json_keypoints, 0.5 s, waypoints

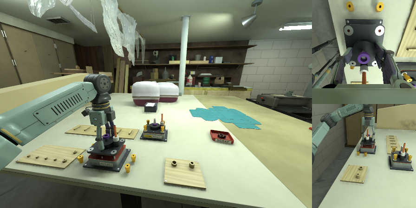R 689 20 96, 0 0 -100, 87 -49 0, 61. Base. Camera 243 -35 376, 89 -36 -28, -37 -93 0
{"arm": {"points": [689.0, 19.7, 216.0, 654.0, 40.0, 95.9, 724.6, -0.1, 96.0]}, "base": [0.0, 0.0, 0.000]}

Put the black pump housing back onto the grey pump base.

{"arm": {"points": [688.5, 18.8, 211.6, 657.4, 37.2, 91.6, 720.3, 0.7, 91.7]}, "base": [-0.1, -0.1, 0.000]}
